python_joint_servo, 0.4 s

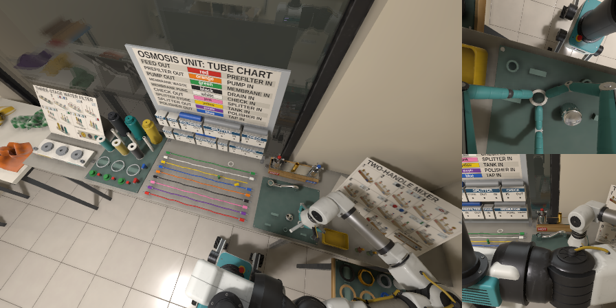R joints 79 68 -86 123 -101 85 156, 379 -240 -23, 0 0 -100, 17 99 0, 27, tips 0 -19 164, 18 10 165, -18 10 165. Torso joints 311. Base. Camera 93 17 975, 48 19 -86, 36 -93 0
arm.servo_j([1.373, 1.188, -1.508, 2.154, -1.759, 1.475, 2.714])
arm.gripper.move(0.027)
arm.move_thumb(0.000, -0.019, 0.164)
arm.move_index(0.018, 0.010, 0.165)
arm.move_middle(-0.018, 0.010, 0.165)
torso.move(0.311)
base.move(0.000, 0.000, 0.000)

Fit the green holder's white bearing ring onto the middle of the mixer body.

arm.servo_j([1.386, 1.192, -1.496, 2.163, -1.739, 1.494, 2.716])
arm.gripper.move(0.011)
arm.move_thumb(0.000, -0.017, 0.165)
arm.move_index(0.013, 0.008, 0.165)
arm.move_middle(-0.013, 0.007, 0.165)
